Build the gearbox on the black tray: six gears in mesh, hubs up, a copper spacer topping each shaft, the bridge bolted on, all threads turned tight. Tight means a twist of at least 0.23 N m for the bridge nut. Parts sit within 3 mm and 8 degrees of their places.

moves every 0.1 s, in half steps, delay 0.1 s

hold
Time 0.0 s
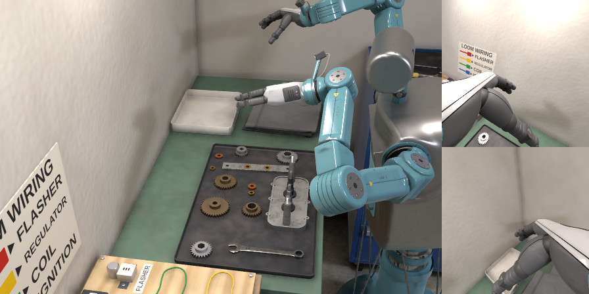C533 R535657668423563494484490598096t515488623i524605624m506606625e635639687 L520656555449551569584513553096t515512623i523394624m506394625e556668471

hold
Li501500500
Li502500500m501500500
Li502500500m502500500
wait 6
Ri501500500
Ri502500500m501500500
Rm502500500
Rm502500500
hold
Ri501500500
hold
hold
L500502500498500500500
L500510500492504499500
L502524498482508495500e494514498
L502540494471514494500e494522498
L503556494459520491500e490528499
L507568489451526490500e490534497
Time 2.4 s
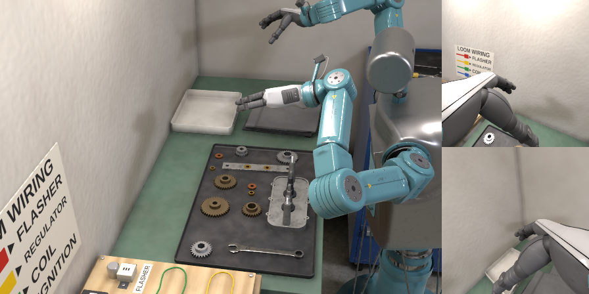C533 R535657668423563494484490598096t515488623i524605624m506606625e635639687 L520663554455563564588518544096t515512623i523394624m506394625e555672470

L511576485445532490500e490544495
L514580481441538489500e490546497
L518580476439544489500e492548497
L522578474441548489500e496548494
L522572472447548490500e499546492
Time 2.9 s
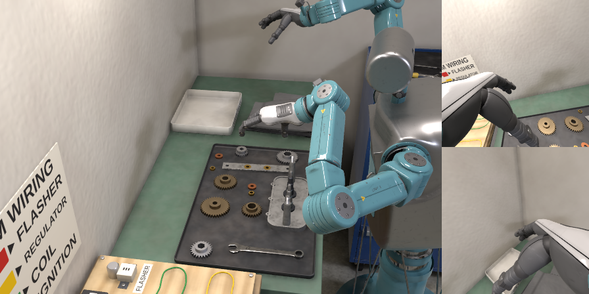C533 R535657668423563494484490598096t515488623i524605624m506606625e635638687 L525684548479591534598522502096t515512623i523394624m506394625e553684469

L520564472453546492500e502540494
L520552474459542493500e500538496
L518540478467536493500e500528498
L513530483477526494500e502520498
L505518490488516497500
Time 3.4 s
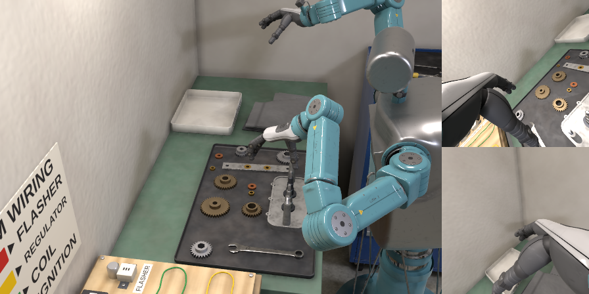C533 R535657668423563494484490598096t515488623i524605624m506606625e635639687 L531698541493600504592508461096t515512623i523394624m506394625e553692468

hold
L502500500
hold
L500500500
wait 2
R500504496496498500500
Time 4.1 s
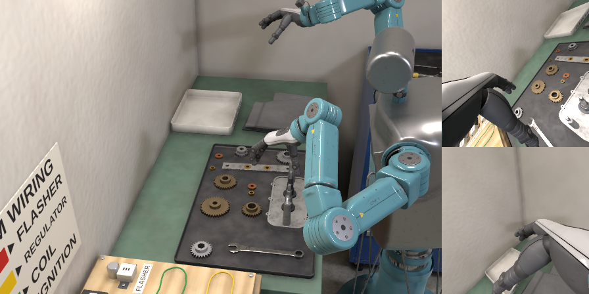C533 R535657668423563494484490598096t515488623i524605624m506606625e635639687 L531700540494600501590506456096t515512623i523394624m506394625e554693467

R499510492490496499500
R499518484482494497500e504506506
R500522476472492498500e506508505
R501526466464488499500e509512511
R503530458454486500500e509516515
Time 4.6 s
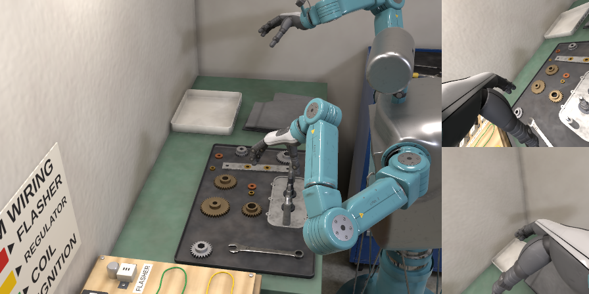C533 R535661662424561477478509597096t515488623i524605624m506606625e636641689 L531700540494600501590506457096t515512623i523394624m506394625e554693467

R504530450444486499500e511518517
R505524439436486497500e512522519 L500500500498500500500
R508512431426486498500e512526521 L500500500
R514500427418486499500e514530523
R516484424410488499500e514532525
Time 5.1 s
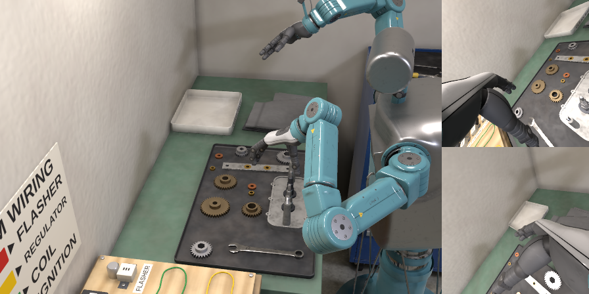C533 R537665645430535438468562571096t515488623i524605624m506606625e639646694 L531700540494600500590506456096t515512623i523394624m506394625e553693468

R518466428400490500500e514536525
R519446438392492499500e514540527
R518428454385496495500e512544527
R514414477379500494500e510546525
R510404503375502490500e510548525
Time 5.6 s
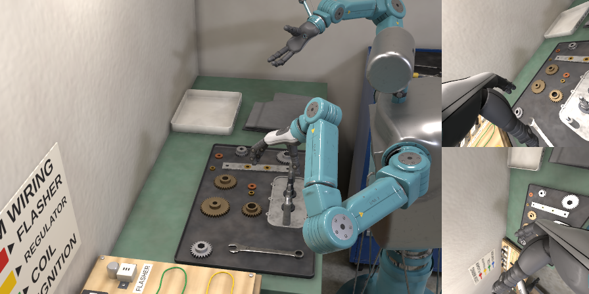C533 R542647630433468433468594486096t515488623i524605624m506606625e642656700 L531700540494600500590506456096t515512623i523394624m506394625e554693468

R505404534371506488500e508552525
R497412566368510485500e506554524
R492430595368512481500
R486456618368514477500
R480488630367518473500e502558520
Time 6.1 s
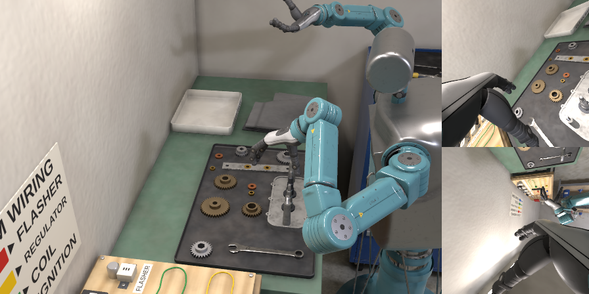C533 R540626652421439505473528408096t515488623i524605624m506606625e644669706 L531700540494600500590506456096t515512623i523394624m506394625e553693468

R479524636371520466500e497558516
R479562632376522462500e497558514
R483596616382524457500e495558512
R490624593388524451500e491552509
R499642566395522446500
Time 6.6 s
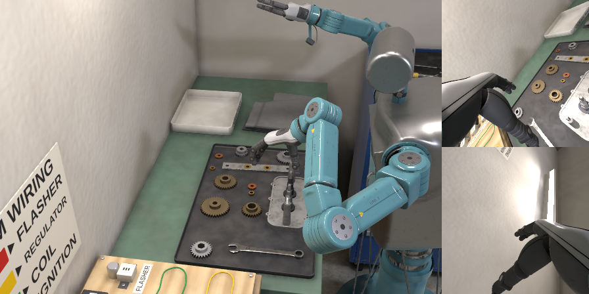C533 R535647685418509556449446434096t515488623i524605624m506606625e643684709 L531700540494600500590506456096t515512623i523394624m506394625e554693468

R511650539407520445500
R523652512417516443500
R533644491427512440500e488538501
R542630474437510441500e484538501
R549614464449506444500e484532499
